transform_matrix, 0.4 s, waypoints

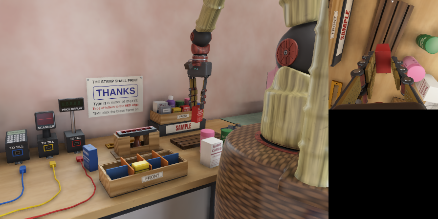R 482 -280 977, 1 0 -100, -100 -3 -1, 29. Camera -69 573 1179, 64 -74 -22, -75 -66 1
matrix: 0.034 -0.999 0.013 0.482 -0.999 -0.034 -0.003 -0.280 0.003 -0.013 -1.000 0.977; gripper: 0.029

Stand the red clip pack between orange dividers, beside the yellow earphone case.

matrix: -0.135 -0.991 0.014 0.442 -0.991 0.135 0.007 -0.127 -0.009 -0.012 -1.000 0.976; gripper: 0.024
